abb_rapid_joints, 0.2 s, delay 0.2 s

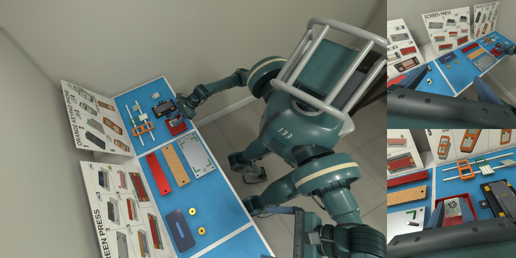R joints -3 43 -1 127 -144 60 13, 477 -286 55, 78 19 -59, 24 -97 0, 35. L joints -23 69 86 141 -67 93 11, 280 321 332, 71 -34 -62, -49 -87 -8, 110. Torso joints 329. Base. Camera 430 344 988, -4 -51 -86, -97 22 -9
T_ROB_R: MoveAbsJ [-3.5,43.0,-0.5,127.0,-144.4,60.4,13.5], vmax, fine, tool0;
T_ROB_R: g_MoveTo 35.0;
T_ROB_L: MoveAbsJ [-22.8,69.2,86.1,140.8,-66.5,92.6,10.8], vmax, fine, tool0;
T_ROB_L: g_MoveTo 110.0;
Set_torso [329.3];
Set_base [0.0,0.0,0.0];

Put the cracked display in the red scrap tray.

T_ROB_R: MoveAbsJ [-4.0,42.5,-0.9,126.5,-144.9,59.4,13.1], vmax, fine, tool0;
T_ROB_R: g_MoveTo 29.1;
Set_base [-0.1,-0.2,0.0];
